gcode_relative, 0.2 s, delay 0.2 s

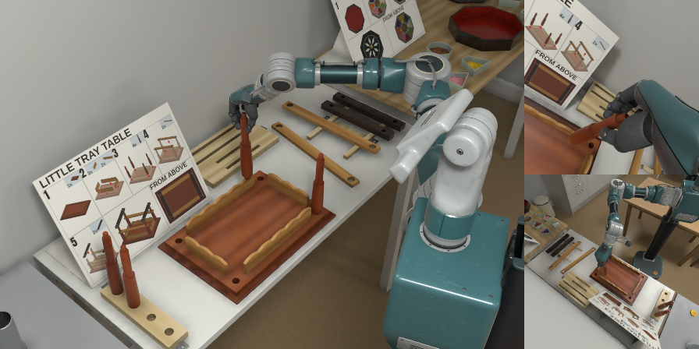R 582 -449 268, -1 1 -100, 94 -35 -1, 12, tips 16 35 124, 22 62 126, 4 61 125, -10 40 66, -22 39 60. Base. Camera 66 808 1308, 26 -70 -66, -94 -35 1

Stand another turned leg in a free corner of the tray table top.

G91 G1 X-2.9 Y-23.7 Z-0.8 A0.0 B0.0 C0.0 S0.0
M100 (thumb) -1.0 2.0 -1.0
M100 (index) -0.6 -1.6 -0.2
M100 (middle) 0.4 -2.1 -1.4
